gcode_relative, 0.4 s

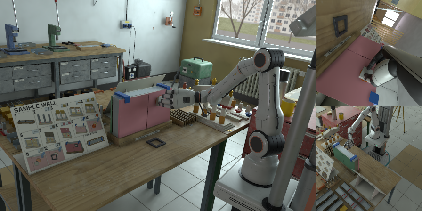R 676 -66 202, 96 -10 -27, 11 99 1, 4, tips 22 48 175, 22 86 177, 9 62 105, -14 57 94, -31 55 85. Base. Camera -182 1142 759, 55 -75 -36, -78 -62 9

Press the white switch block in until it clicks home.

G91 G1 X-26.1 Y3.4 Z0.4 A0.0 B0.0 C0.0 S53.6
M100 (thumb) -0.1 -19.1 -1.8
M100 (index) -0.2 18.2 -1.9
M100 (base) 1.8 -0.1 0.0
